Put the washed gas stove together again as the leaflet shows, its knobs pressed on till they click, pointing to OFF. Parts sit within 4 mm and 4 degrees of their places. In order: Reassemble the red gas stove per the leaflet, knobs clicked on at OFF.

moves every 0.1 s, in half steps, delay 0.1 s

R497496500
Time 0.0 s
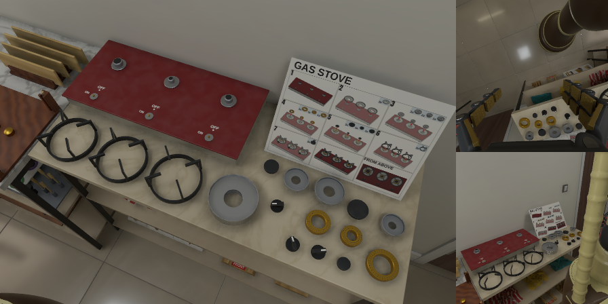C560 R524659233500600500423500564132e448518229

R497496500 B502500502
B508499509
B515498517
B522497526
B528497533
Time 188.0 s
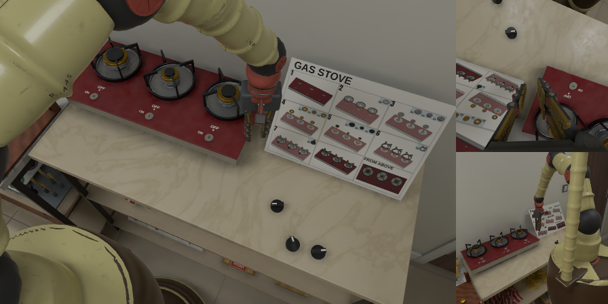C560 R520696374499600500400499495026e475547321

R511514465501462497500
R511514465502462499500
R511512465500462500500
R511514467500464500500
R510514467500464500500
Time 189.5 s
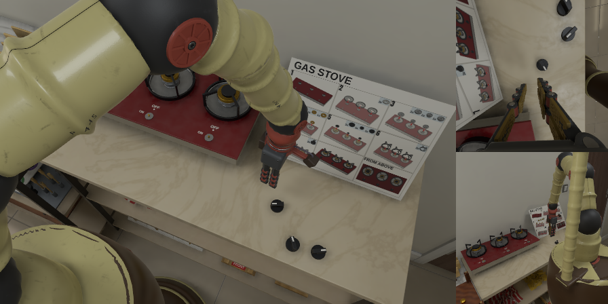C560 R531710348500600500456500410026e487552311

R510514467500464500500
R510514467499464498500
R510514467499462498500
R511516469500462500500
R508520473500464500500
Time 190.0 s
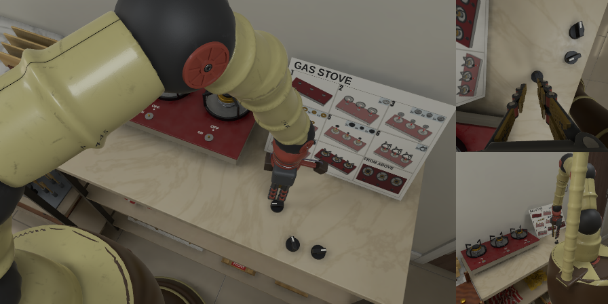C560 R534714339499600500490500400026e491555308

R504520478500470500500
R500510487502482499500
hold
hold
R497496499
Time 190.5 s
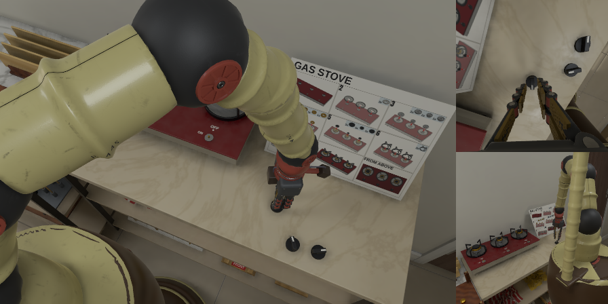C560 R535718336500600501505501400026e493557307

hold
hold
hold
hold
hold
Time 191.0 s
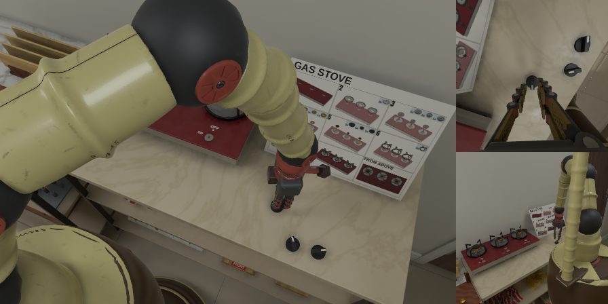C560 R535718336500600501505501400026e493557307

hold
R496496500
hold
hold
R497500499
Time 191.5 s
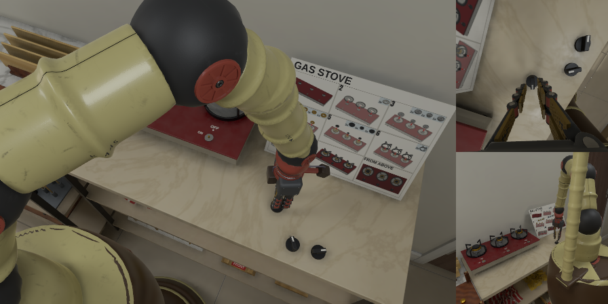C560 R535718337500600501505501400026e493557307

R496512500
R495526498497502499500
R495532498
R497532499499500498474
R498522501
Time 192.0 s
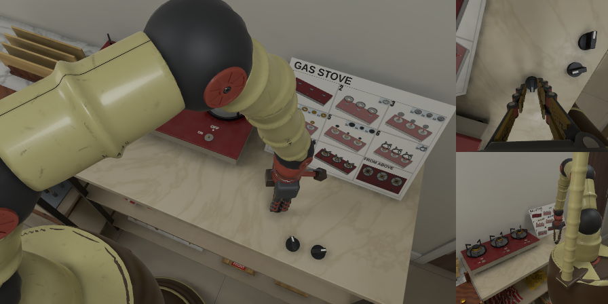C560 R535725337500600499504499400026e495563309

R496512497
hold
R496498497
hold
hold
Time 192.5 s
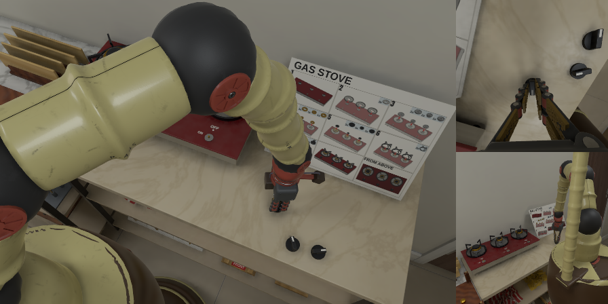C560 R535727337500600500504500400012e495564309

hold
hold
hold
hold
hold
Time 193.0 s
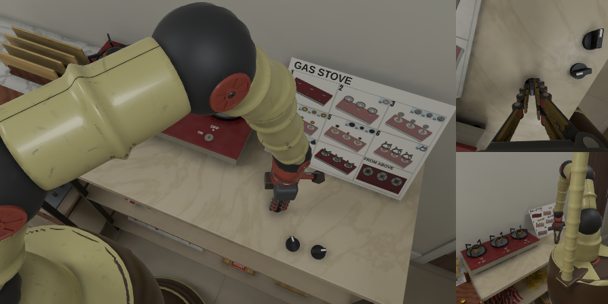C560 R535727337500600500504499400011e495564309

hold
R495480503
R490464507500504500500
R483460514500514500500
R474466519500526500500
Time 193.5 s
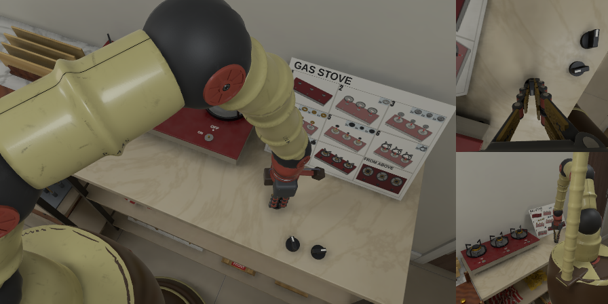C560 R533722338500600500499500400011e492560309

R473470526500534500500
R471472527501538502500
R471474527501538502500
R470474528500538500500
R469476526500538500500
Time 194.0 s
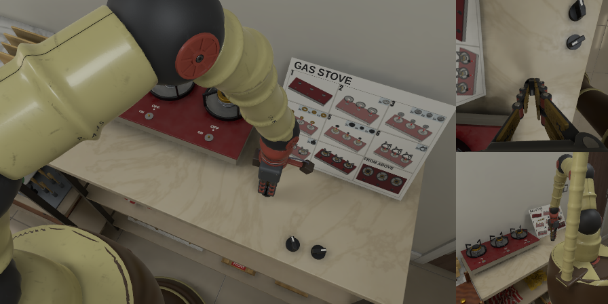C560 R526715346500600499466500406011e486554312

R470474528500538500500
R469476526501536502500
R470476528501536502500
R470476528500538500500
R468476529500538500500
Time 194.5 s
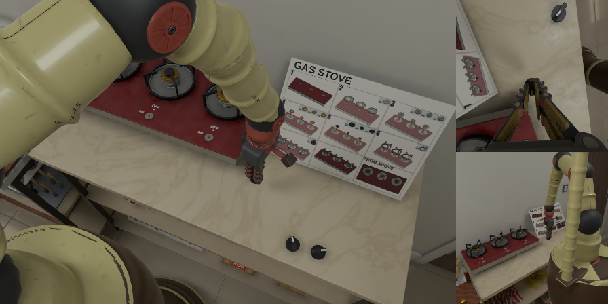C560 R518709353500600500436500423011e480550315

R467478527500536500500
R468478529500536500500
R468480529501538502500
R468482529501538502500
R468482529500538500500
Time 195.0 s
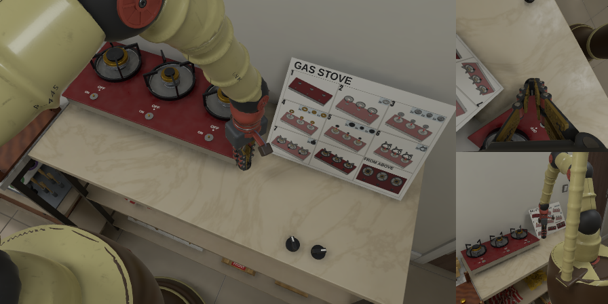C560 R510705361500600500413500450011e473547319

R466482530500536500500
R466484530502536499500
R468484529502538499500
R468484529501538502500
R468486529501538502500
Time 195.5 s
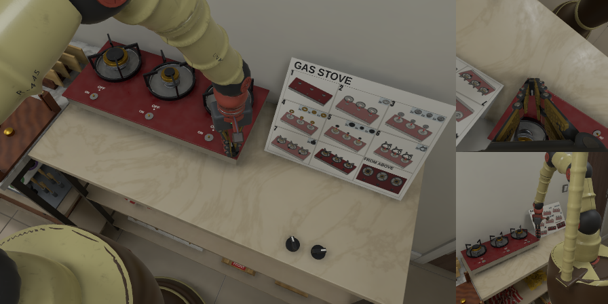C560 R501701369500600500401500483011e467544322

R467486531501536502500
R469486531500536500500
R468486529500538500500
R467486527500538500500
R468484529501538502500
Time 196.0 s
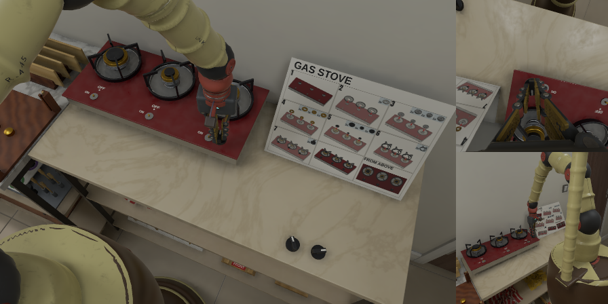C560 R493698378501600499402501518011e461543325

R469484531501536502500
R470486528500526500500
R472490524500516500500
R484496513503508501500
R495504503
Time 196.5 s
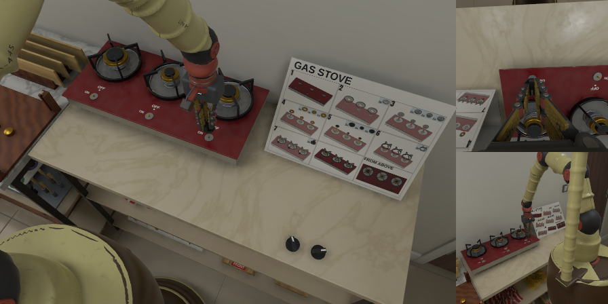C560 R485696385500600500408501539011e457543328

R501506497
R503504496500500500500
R501500497
hold
hold
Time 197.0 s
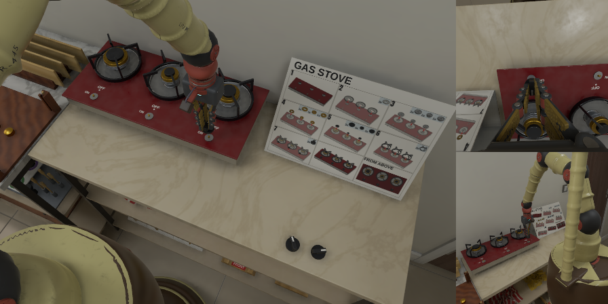C560 R485698385500600500408500539011e457544328

hold
hold
hold
hold
R503498496
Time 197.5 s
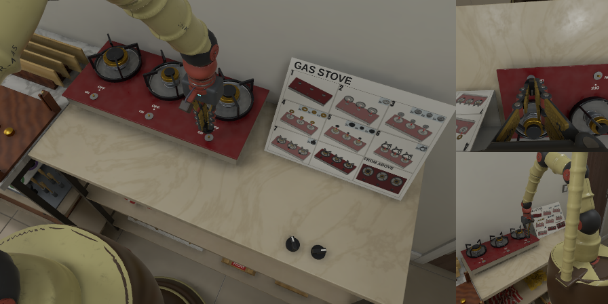C560 R485698385500600500408500539011e457544328

hold
hold
R501496497
hold
hold
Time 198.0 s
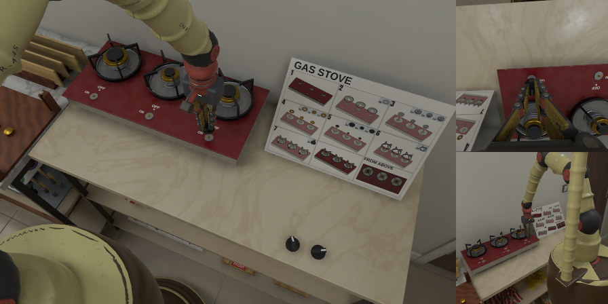C560 R486698384500600500408500539011e457544328

hold
hold
hold
R501508497
R500520496
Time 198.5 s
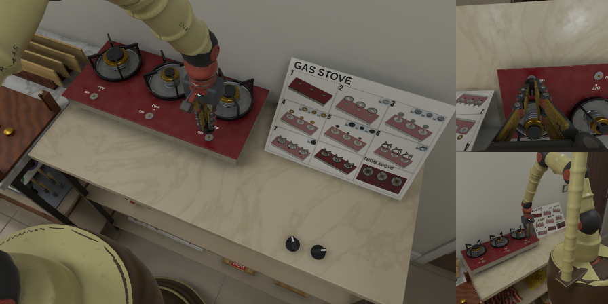C560 R486698384500600500408500539011e457544329

R499532494
R500534496
R500530496
R500524496
R500518496
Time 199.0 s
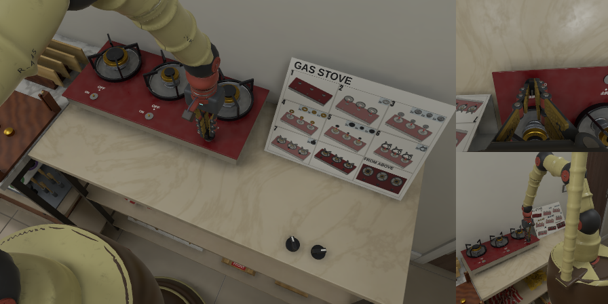C560 R486707384500600500408500539011e459550332

R499510498
R499504498
hold
R501498497
R501494497
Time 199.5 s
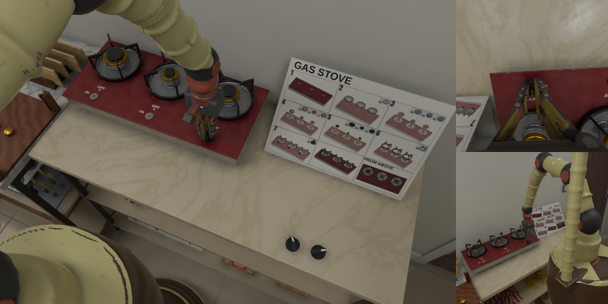C560 R486709384500600500408500539011e460551333

hold
hold
hold
hold
hold
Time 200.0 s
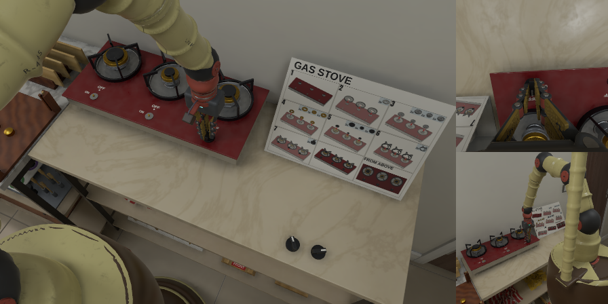C560 R486709384500600500408500539011e460551332

R501494497500500500514
R501494497500500500513
hold
hold
hold
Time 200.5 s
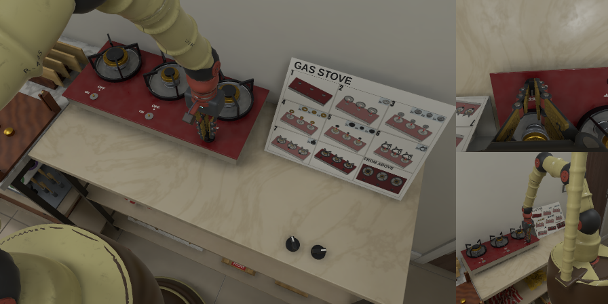C560 R486708384500600500408500539014e460551332

hold
hold
hold
R499486498
R498464496
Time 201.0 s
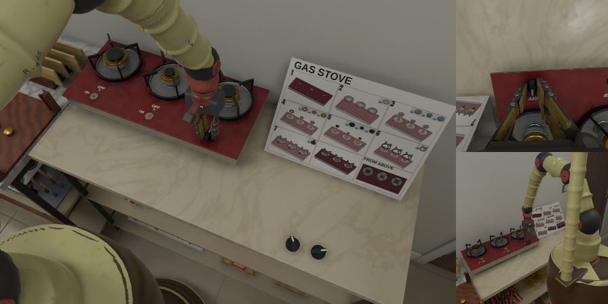C560 R486708384500600500408500539024e459550332

R512454480502496499500
R536462449500490500503
R555482425500484500500
R565502415500482500500
R566514412500480500500
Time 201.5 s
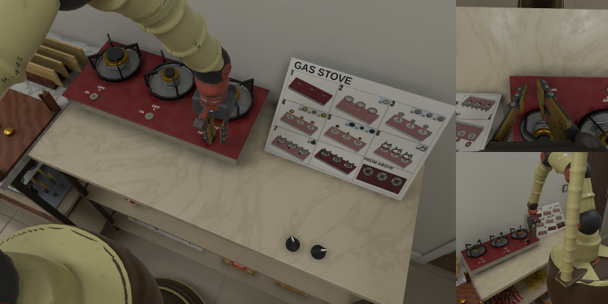C560 R496701371500600501404500529024e464544322

R567518414498480501503
R564520413499480498500
R562520412499480498500
R562518412499480498500
R564518413499480498500
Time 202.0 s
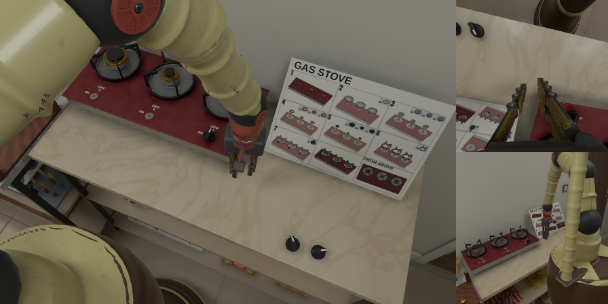C560 R514707348499600501401499511027e477546312

R564520413499480498500
R563520414499480498500
R563520414499482498500
R563518414498482496500
R561518415498480496500
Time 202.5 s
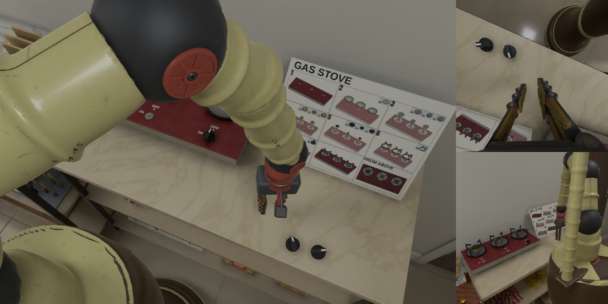C560 R532713325499600501400499493027e490550299

R558518418499480498500
R551516429499484498500
R538514448499488498500
R521508468
R507502487497496499500
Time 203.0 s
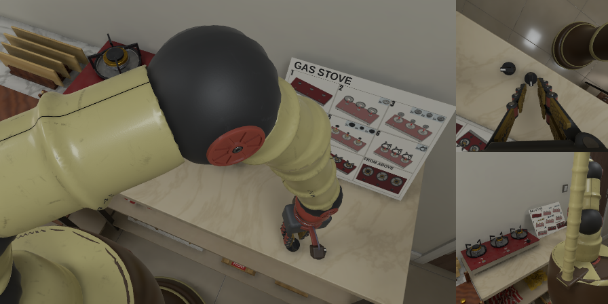C560 R544718309499600501402499480027e499555290

hold
R498496501499500498500
hold
hold
hold
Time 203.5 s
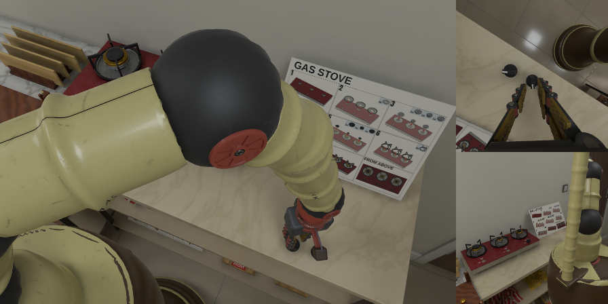C560 R544718309500600500402500479027e499556290

hold
R496496500
R494496501
hold
hold
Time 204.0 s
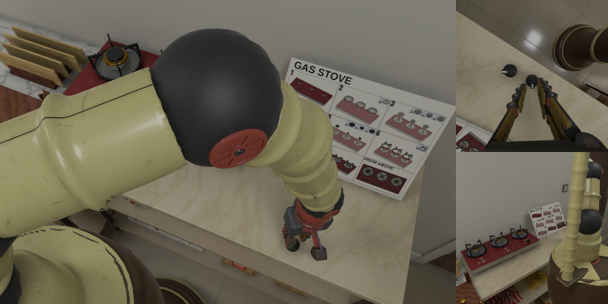C560 R544718309500600500402500479027e499555290

hold
R497512499
R496526500499498498500
R495534498499496498500
R497530499500496500473
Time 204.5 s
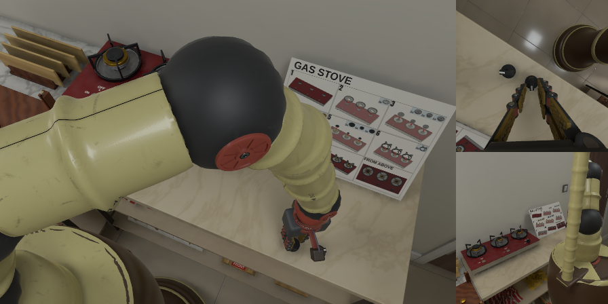C560 R544723310500600500403500478027e501559291

R496522497
R497512499
hold
hold
hold
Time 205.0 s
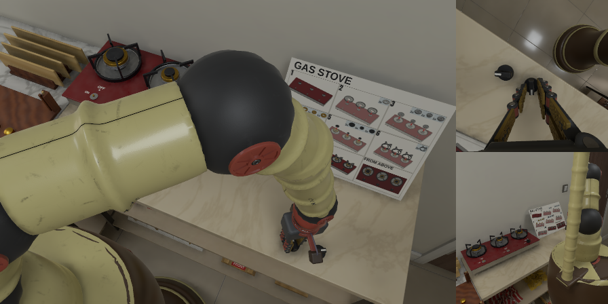C560 R543727309500600500403500477019e502562292

hold
hold
hold
hold
hold
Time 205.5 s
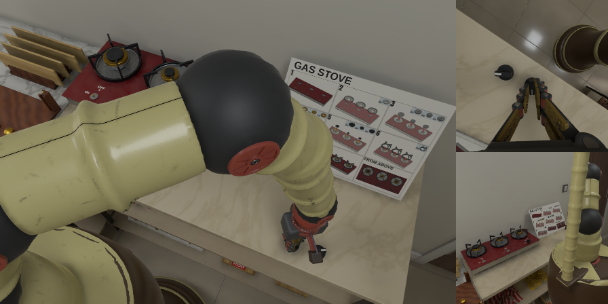C560 R543727309500600500403500477011e502562292

hold
hold
R494482501
R485466510501502497500
R464460531501506497500
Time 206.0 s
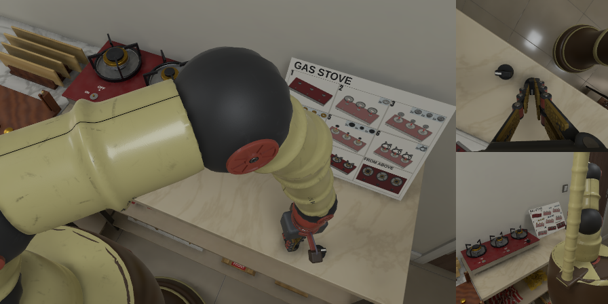C560 R543723310501600500403501478011e500559292

R439466551500510500500
R426472565499512503500
R423474571499512503500
R421476572501514502500
R421476572503514501500
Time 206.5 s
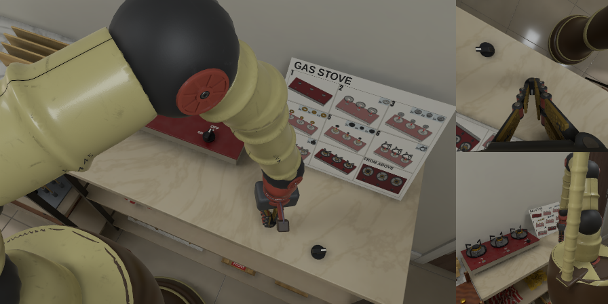C560 R524716327501600499401501488011e488552303

R420476571503514501500
R420476571501514502500
R418476572501514502500
R418476572501514502500
R418476572501514502500
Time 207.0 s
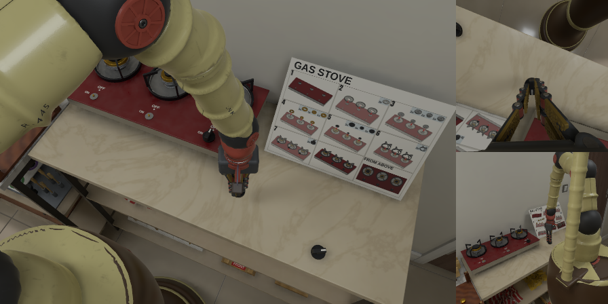C560 R503711346501600499400501501011e473546314

R421476572501514502500
R421476572501514502500
R421476572502514504500
R421476572502514504500
R421478572503514501500
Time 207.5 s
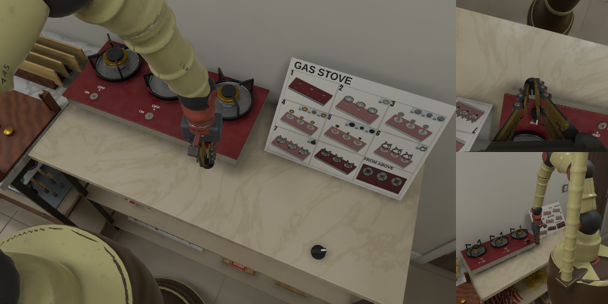C560 R481705365501600499401501514011e457543323

R421478572501514502500
R421478572501514502500
R421478572501514502500
R421480572501514502500
R421480572502514504500
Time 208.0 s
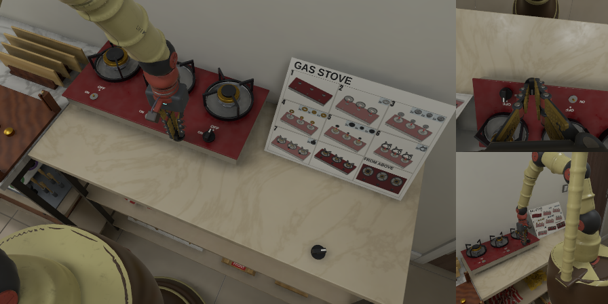C560 R460700384502600499404502527011e443542331

R424480573504514503500
R425480568501514502500
R430480563501512502500
R446484552501508502500
R463490533501504502500
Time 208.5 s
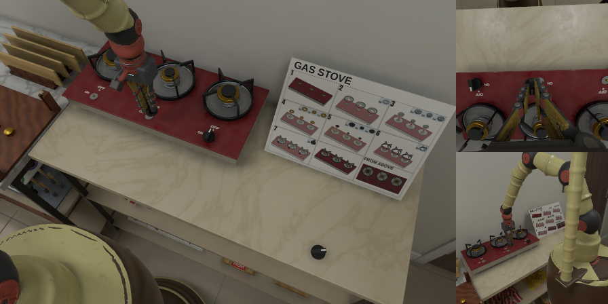C560 R441696402501600499407502538011e432544337

R484496516
R496502502
R501506497
R501504497
hold
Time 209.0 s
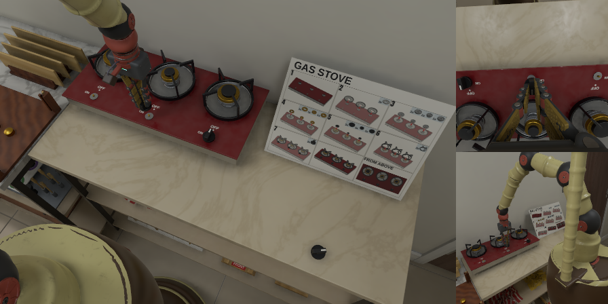C560 R438698404501600499408501538011e431546339

R501498497
hold
hold
hold
hold
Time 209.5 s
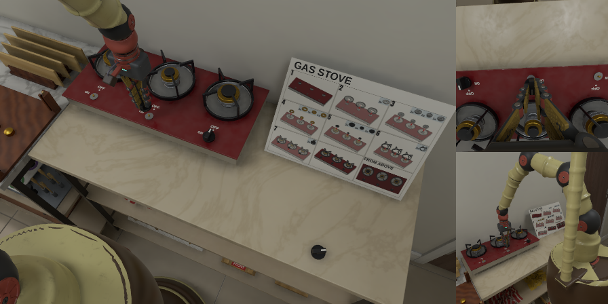C560 R438698404501600499408501538011e431546339

hold
R504496495
hold
hold
hold
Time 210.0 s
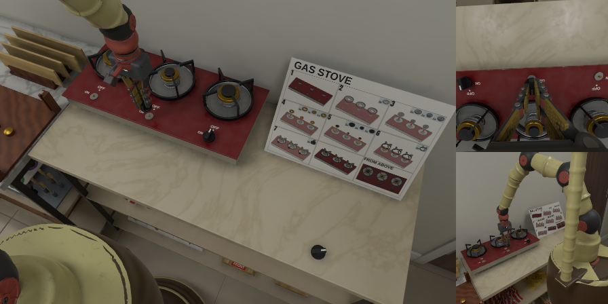C560 R439698404501600499408501538011e431546339

hold
hold
hold
R503508496
R502520495
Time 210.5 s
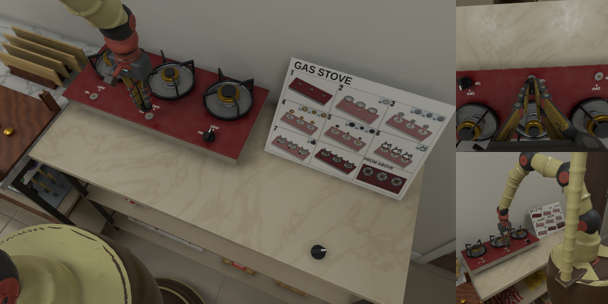C560 R439698404501600499408501538011e431546339

R500530496500502500500
R500532496
R501530497
R501524497503500501500
R503516496
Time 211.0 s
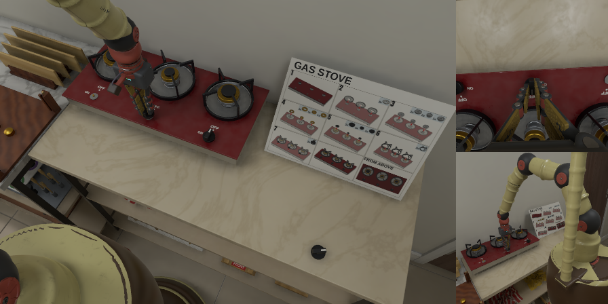C560 R439707404500600499408501539011e431552343

R502510495
R501504497
hold
R501498497
R501494497
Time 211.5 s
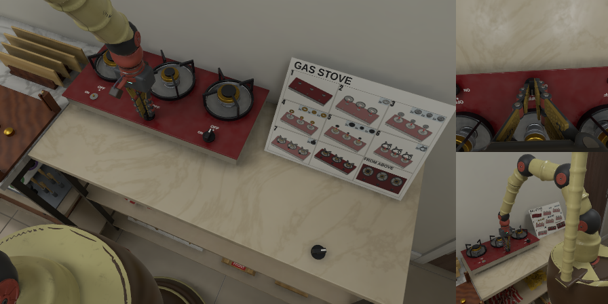C560 R439708404500600500408500539011e432553343

hold
hold
hold
hold
hold
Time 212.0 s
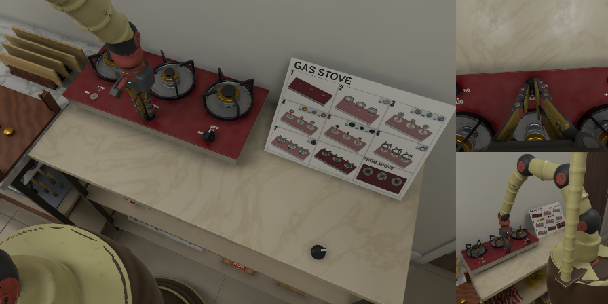C560 R439708404500600500408500539011e432553343

R501494497500500500515
R501494497500500500513
hold
hold
hold
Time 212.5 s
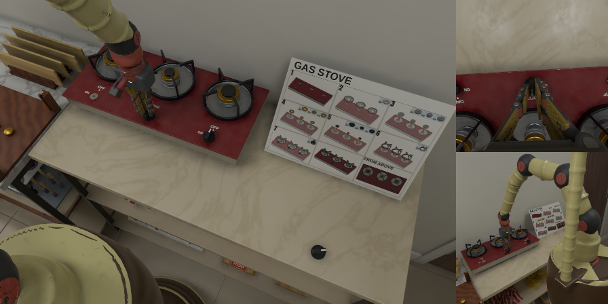C560 R439708404500600500408500539021e432553343

hold
R503486496
R503464496
R520454482500504500500
R549462455500512500500
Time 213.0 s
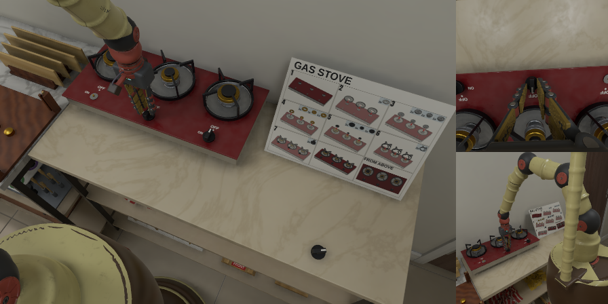C560 R440703403500600500408500540024e432548340

R573480433500520500503
R585490429500522500500
R586496428500522500500
R586498428499522498500
R585498427499522498503
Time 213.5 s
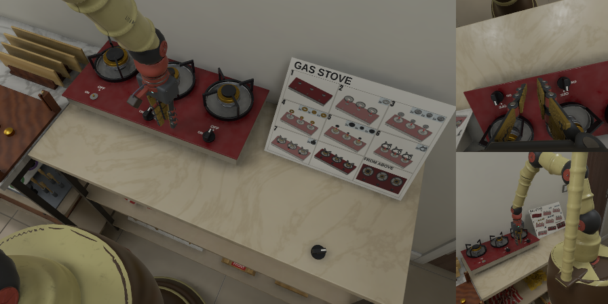C560 R462700385500600500418500557027e444542331

R584496425499522498500
R585496427499522498500
R586502424497522499500
R587506426497522499500
R585510427499522498500
